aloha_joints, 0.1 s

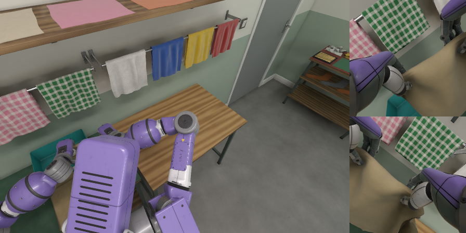R joints 146 43 -120 124 37 -55 93, 558 -76 298, 41 9 -91, 88 21 42, 3, tips 23 42 123, 26 61 126, 5 58 125, -12 55 122. L joints 101 41 -68 124 29 -87 69, 557 78 299, 42 -4 -91, -90 7 -42, 4, tips 14 -42 122, 16 -61 125, 4 -60 125, -13 -57 122. Torso joints 437. Base. Camera -57 -122 1052, 56 -34 -75, -50 -87 2
[1.767, 0.710, -1.180, 2.169, 0.509, -1.512, 1.207, 0.04, 0.014, -0.042, 0.122, 0.016, -0.061, 0.125, 0.004, -0.060, 0.125, -0.013, -0.057, 0.122, 2.547, 0.747, -2.087, 2.163, 0.639, -0.967, 1.622, 0.03, 0.023, 0.042, 0.123, 0.026, 0.061, 0.126, 0.005, 0.058, 0.125, -0.012, 0.055, 0.122, 0.437, 0.000, 0.000, 0.000]

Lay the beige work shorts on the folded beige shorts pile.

[1.769, 0.706, -1.181, 2.171, 0.507, -1.519, 1.209, 0.00, 0.020, -0.072, 0.105, 0.020, -0.038, 0.116, 0.005, -0.048, 0.120, -0.012, -0.054, 0.121, 2.549, 0.752, -2.088, 2.167, 0.639, -0.965, 1.621, 0.00, 0.021, 0.074, 0.105, 0.020, 0.038, 0.116, 0.005, 0.048, 0.120, -0.012, 0.053, 0.121, 0.437, -0.004, 0.032, 0.029]
